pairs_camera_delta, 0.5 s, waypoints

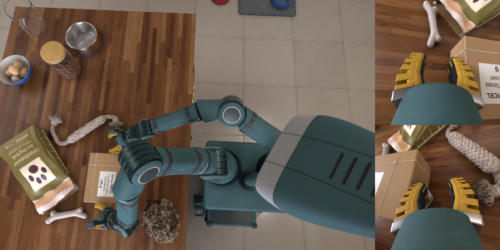R -321 81 1085, -80 32 50, -15 -92 36, 43. L -358 358 1011, -76 7 65, 9 -97 20, 44. Camera 1149, 0 -23 -97

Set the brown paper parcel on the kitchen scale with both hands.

R: position x=-1 y=+4 z=+4 rotation rx=-0.4 ry=-0.5 rz=-0.3 grip=-1 | L: position x=+1 y=-1 z=+7 rotation rx=+0.1 ry=+0.2 rz=+0.1 grip=-1
